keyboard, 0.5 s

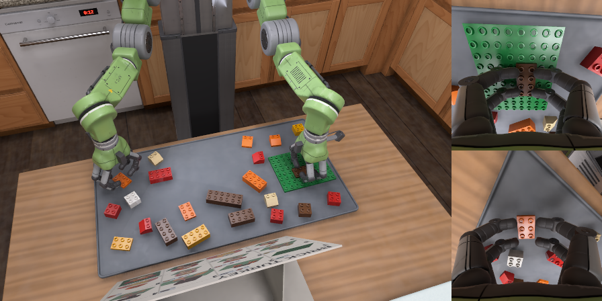R -295 787 567, 0 100 0, 62 0 79, 27, tips 18 -21 131, 18 21 131, -18 21 131, -18 -22 131. L 230 794 593, 1 100 -1, 29 -1 -96, 20, tips 18 17 129, 18 -19 129, -18 -18 129, -18 16 128. Base. Camera 806, 0 76 65, 100 0 0

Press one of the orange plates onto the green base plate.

R> f7 s1 x1 L> d1 r15 s1 x15 thumb 0 -5 -2 index 0 8 -5 middle 0 9 -7 ring 0 -9 -7
